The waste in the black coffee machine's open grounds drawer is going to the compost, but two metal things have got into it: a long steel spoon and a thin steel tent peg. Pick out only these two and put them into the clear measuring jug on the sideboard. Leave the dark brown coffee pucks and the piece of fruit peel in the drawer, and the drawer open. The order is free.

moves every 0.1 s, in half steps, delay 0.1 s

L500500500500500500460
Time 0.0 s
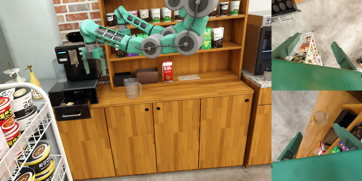C524 R469592634499600500435499576104e548565594 L431601536500600501591501458104e513559494

R502500500 L498502490498496502460
R508500500 L495504476497492505460
R516500501500502500500 L491506455492484512500
R524500499 L485508434489476516500
R532500498500502500500 L484510420488472521460
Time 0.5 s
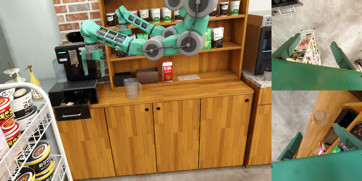C524 R472592634499600500435499576104e549565593 L429602529494600497594505466095e515561493

R536500499500504500500 L486506415486470523460
R539500501 L489504412486470523460
R537500501500504500500 L493502414488470523460
R535500499 L495498411488470523460
R532502498500502498500 L497496411488472523461
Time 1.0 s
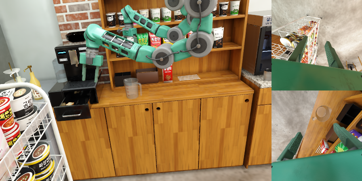C524 R481592634498600500438499578104e557565590 L426604506476595482597522491050e524570485

R526500499500502498500 L498494425490476520500
R518500500500502500500 L499496445493482516500
R510500500 L500496469496490509500
hold
hold
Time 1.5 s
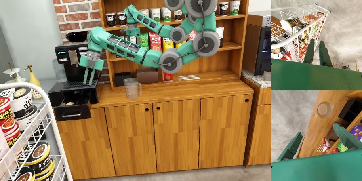C524 R487592633499600500439499579104e561565587 L426602491467590471593536505016e532575481

hold
L500502500
hold
L498500498498498502500
L497498494499496504500
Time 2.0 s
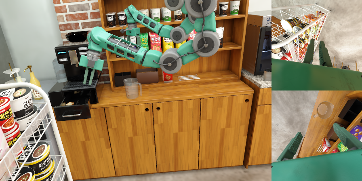C524 R487592633499600500439499579104e561565587 L426602491467590471593536505016e532575481

L495498493499494506500
L491500487498490509500
L491498485496488511500
L489496484496488513500
L486494480495486515500
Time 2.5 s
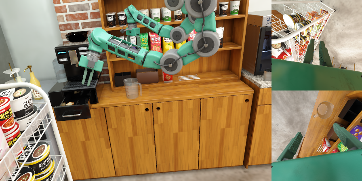C524 R487592633499600500439499579104e561565587 L424602488463586466589543512016e532576481

L483492477496482519500
L483492477496480523500e508504498
L483488475497480525500e510504498
L481486475497480527500e510506498
L477482474496480531500e510508498
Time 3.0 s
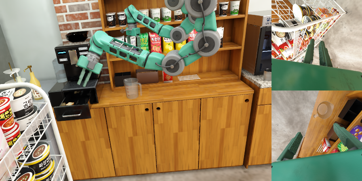C524 R487592633499600500439499579104e561565587 L419599482454577456576560525016e534578480

L477480476497480535500e514506497
L477478478499480537500e515508495
L476474480502482540500e515508495
L474470483502484542500e515510495
L477468486505486546500e517510495
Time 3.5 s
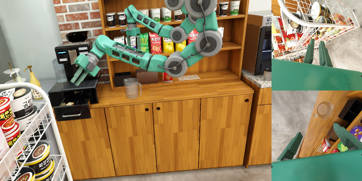C524 R487592633499600500439499579104e561565587 L413593476439558446546581536016e537579479

L478466490505488548500e517510495
L476462494508492549500
L477460496510496549500
L479456498512500551500
L481454498512504553500e521508492
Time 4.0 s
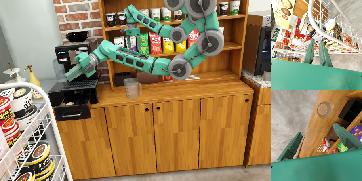C524 R487592633499600500439499579104e561565587 L406583473424531443504590544016e541582478

L481450498512506553500e522506490
L482446491512510553500e522508488
L486444480512516551500
R500500500 L492440467507520547500
L497440452502522542500
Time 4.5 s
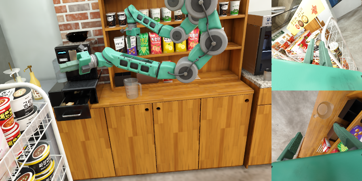C524 R487592633499600500439499579104e561565587 L402569470412498453468577556016e547585475

L502444438497522535500
L511454431491522526500e532508486
L516468428489520516500e533504490
L522486426487520509500e533504493
L529502427487518498500
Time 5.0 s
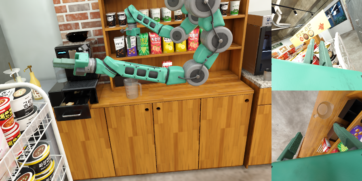C524 R487592633499600500439499579104e561565587 L404557453408473472462571559016e555588471

L533522430490518490500
L538534434493516483500e532508506
L544552432495512476500e531504512
L550566431501508471500e529502515
L558576430504506467500e526502517
